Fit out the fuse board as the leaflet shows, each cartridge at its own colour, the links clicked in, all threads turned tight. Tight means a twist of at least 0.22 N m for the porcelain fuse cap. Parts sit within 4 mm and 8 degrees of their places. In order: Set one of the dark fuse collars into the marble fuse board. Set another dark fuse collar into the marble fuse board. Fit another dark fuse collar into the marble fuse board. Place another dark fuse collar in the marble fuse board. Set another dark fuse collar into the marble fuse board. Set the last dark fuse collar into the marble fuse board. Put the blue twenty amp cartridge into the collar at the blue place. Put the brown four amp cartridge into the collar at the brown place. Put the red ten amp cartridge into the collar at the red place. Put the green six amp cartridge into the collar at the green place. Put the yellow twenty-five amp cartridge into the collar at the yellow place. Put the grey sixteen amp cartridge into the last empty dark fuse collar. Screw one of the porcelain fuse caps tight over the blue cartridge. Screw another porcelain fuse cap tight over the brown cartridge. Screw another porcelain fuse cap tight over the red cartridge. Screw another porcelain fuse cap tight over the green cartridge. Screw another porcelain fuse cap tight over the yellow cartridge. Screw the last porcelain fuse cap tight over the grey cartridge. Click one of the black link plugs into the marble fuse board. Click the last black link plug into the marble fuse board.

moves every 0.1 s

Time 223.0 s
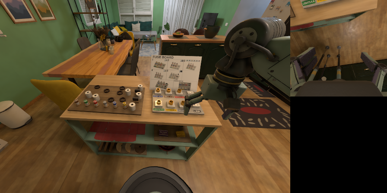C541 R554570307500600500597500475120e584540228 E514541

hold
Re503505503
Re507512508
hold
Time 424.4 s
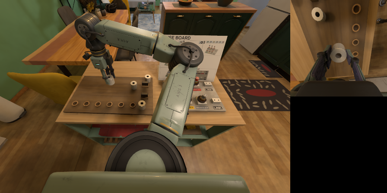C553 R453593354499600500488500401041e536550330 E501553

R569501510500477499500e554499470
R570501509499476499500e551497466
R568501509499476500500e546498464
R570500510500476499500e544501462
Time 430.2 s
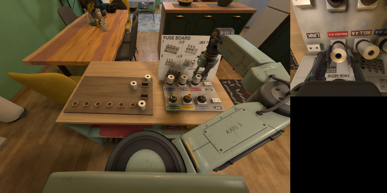C553 R587609373500600500402500518041e581550283 E501553

R500501501500559500500
R500501501500559500500
R500501501500561500500
R500501501500560500500
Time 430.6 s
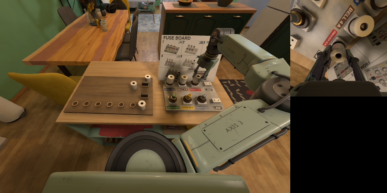C553 R588609373500600500440500580041e580547283 E501553

R500501501500560500500
R500501501500559500500
R500501501500561500500e499498501
R500501501500560500500
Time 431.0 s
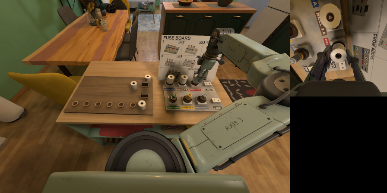C553 R588609373500600500522500598041e579544283 E501553

R500501501500559500500
R500501501500561500500
R500501501500557500500
R500501501500537500500
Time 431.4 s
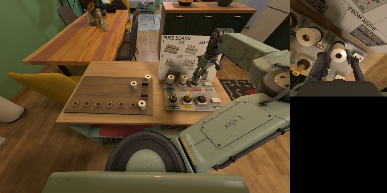C553 R588609373500600500587500548041e577540283 E501553

hold
hold
R500501501500500500500
hold
hold
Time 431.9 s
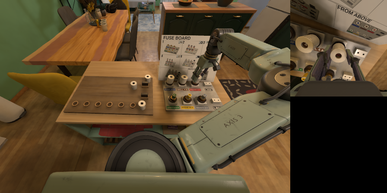C553 R588609372500600500596500528041e577539283 E501553

R500501501500494500510e502506500
R500501501500486500509
R500501501500468500500
R500499500500452500500
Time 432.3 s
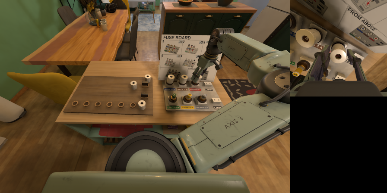C553 R588609373500600500583500556050e578541283 E501553

R500499500500442500500
R500500500500441500500
R500501500500442500500
R500500500500442500500
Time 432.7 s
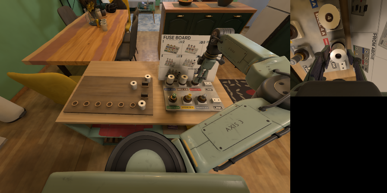C553 R588609373500600500523500597050e579545282 E501553

R500500500500442500500
R500500500500441500500
R500501500500441500500
R500500500500442500500
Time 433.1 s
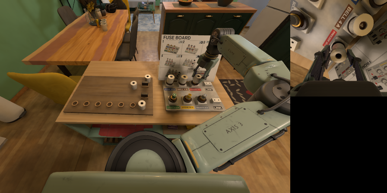C553 R588609373500600500435500576050e581549282 E501553

R500500500500442500500
R500500500500442500500
R500500500500441500500
R500500500500442500500
